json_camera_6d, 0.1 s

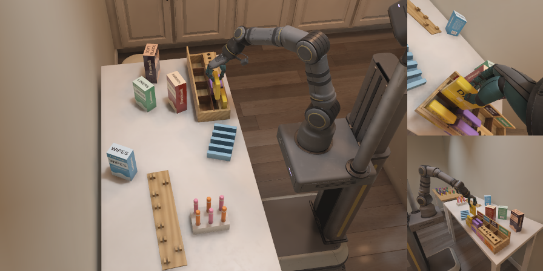R 51 -234 1740, 0 66 75, -99 10 -9, 16, tips 13 23 105, 18 51 106, 4 52 105. Base. Camera 1373, 1 -65 -76
{"arm": {"position": [0.051, -0.234, 1.740], "rotation": [0.139, 0.747, -0.650, -0.990, 0.104, -0.092], "gripper": 0.016, "thumb": [0.013, 0.023, 0.105], "index": [0.018, 0.051, 0.106], "middle": [0.004, 0.052, 0.105]}, "base": [0.000, 0.000, 0.000]}

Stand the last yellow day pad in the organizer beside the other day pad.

{"arm": {"position": [0.051, -0.215, 1.766], "rotation": [0.118, 0.755, -0.645, -0.993, 0.088, -0.078], "gripper": 0.001, "thumb": [0.015, 0.036, 0.101], "index": [0.018, 0.042, 0.103], "middle": [0.004, 0.049, 0.103]}, "base": [0.000, 0.000, 0.000]}
